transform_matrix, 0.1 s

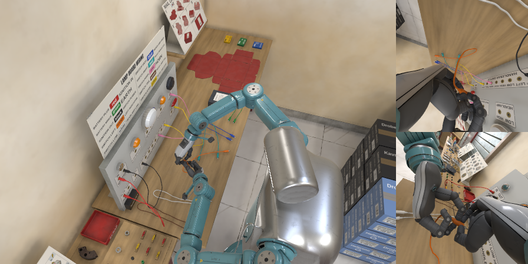R 495 -167 199, 0 1 -100, 51 86 1, 0, tips 16 35 106, 18 56 108, 6 45 63. L 487 -170 208, 86 -50 11, 29 65 70, 0, tips 18 -35 106, 19 -57 107, 7 -44 71. Base. Camera 191 532 1329, 20 -61 -77, -95 -32 0
right matrix: -0.863 0.505 -0.003 0.495 0.505 0.863 0.008 -0.167 0.006 0.005 -1.000 0.199; gripper: 0.000; thumb: 0.016 0.035 0.106; index: 0.018 0.056 0.108; middle: 0.006 0.045 0.063
left matrix: 0.421 0.291 0.859 0.487 0.572 0.649 -0.501 -0.170 -0.704 0.703 0.107 0.208; gripper: 0.000; thumb: 0.018 -0.035 0.106; index: 0.019 -0.057 0.107; middle: 0.007 -0.044 0.071
base: 0.000 0.000 0.000

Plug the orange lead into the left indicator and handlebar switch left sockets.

right matrix: -0.863 0.506 -0.003 0.495 0.506 0.863 0.008 -0.168 0.006 0.005 -1.000 0.199; thumb: 0.018 0.040 0.104; index: 0.020 0.049 0.103
left matrix: 0.422 0.291 0.859 0.487 0.572 0.650 -0.501 -0.169 -0.703 0.703 0.108 0.209; thumb: 0.020 -0.053 0.095; index: 0.023 -0.039 0.095; middle: 0.007 -0.044 0.068
